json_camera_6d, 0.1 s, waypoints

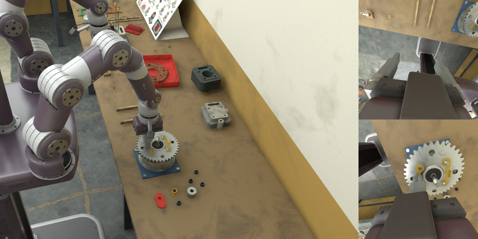R -117 85 1470, -8 72 69, 94 -17 29, 1. L -289 -224 1484, -8 71 70, 32 68 -66, 94. Base. Camera 1199, 9 -72 -69
{"right": {"position": [-0.117, 0.085, 1.470], "rotation": [-0.321, -0.676, 0.663, 0.943, -0.166, 0.288], "gripper": 0.001}, "left": {"position": [-0.289, -0.224, 1.484], "rotation": [0.945, -0.168, 0.280, 0.317, 0.681, -0.660], "gripper": 0.094}, "base": [0.000, 0.000, 0.000]}

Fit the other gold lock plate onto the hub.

{"right": {"position": [-0.118, 0.091, 1.476], "rotation": [-0.324, -0.673, 0.665, 0.942, -0.167, 0.290], "gripper": 0.000}, "left": {"position": [-0.288, -0.224, 1.484], "rotation": [0.942, -0.167, 0.291, 0.324, 0.676, -0.662], "gripper": 0.094}, "base": [0.000, 0.000, 0.000]}
